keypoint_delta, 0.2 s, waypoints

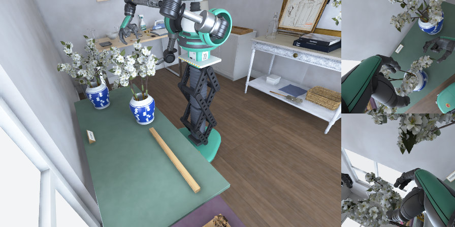R -370 479 1274, 50 -43 -75, -85 -8 -52, 57, tips 15 4 124, 24 74 126, 7 78 125, -10 42 59, -22 41 54. L -283 288 1218, 32 94 -10, 88 -25 39, 68, tips 15 -5 124, 24 -88 125, 6 -88 125, -10 -40 66, -21 -39 59. Base. Camera 1591, -5 60 80, 100 9 0

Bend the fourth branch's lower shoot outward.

R490508516513501508487499492t500497500i499514500m500510500r500500501l500499504 L500540480504499501496501499i500500500m500500500r500500501l500500501 B500500500
